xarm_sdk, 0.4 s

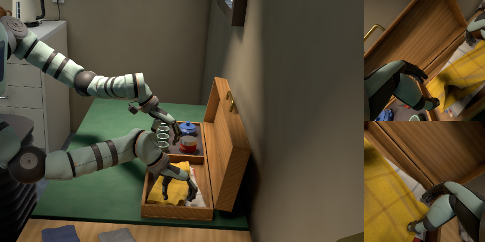R 674 -162 820, 7 1 -100, 100 0 7, 57, tips 13 4 105, 18 75 105, 4 74 105. L 625 18 904, 4 -7 -100, -100 0 -4, 46, tips 13 -10 104, 18 -68 105, 3 -68 105. Base. Camera 630 -1145 1483, 3 92 -40, 100 0 8
right.set_servo_cartesian([673.7, -161.9, 819.6, 175.8, -0.3, 90.1])
right.set_gripper_position(606)
right.move_thumb(12.6, 4.3, 104.6)
right.move_index(17.9, 74.5, 105.4)
right.move_middle(3.7, 74.2, 105.2)
left.set_servo_cartesian([625.4, 17.8, 904.5, -177.7, -4.2, -90.0])
left.set_gripper_position(482)
left.move_thumb(13.1, -9.9, 103.9)
left.move_index(17.9, -68.3, 105.4)
left.move_middle(2.9, -68.1, 104.9)
base.move(0.0, 0.0, 0.0)

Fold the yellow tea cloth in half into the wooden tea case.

right.set_servo_cartesian([673.4, -160.7, 814.9, 175.7, -0.3, 90.1])
right.set_gripper_position(609)
right.move_thumb(12.7, 3.6, 104.6)
right.move_index(17.8, 74.3, 105.3)
left.set_gripper_position(481)
left.move_thumb(13.2, -10.0, 104.0)
left.move_index(18.0, -68.5, 105.0)
left.move_middle(3.0, -68.2, 104.8)
base.move(-0.1, 0.0, 0.0)
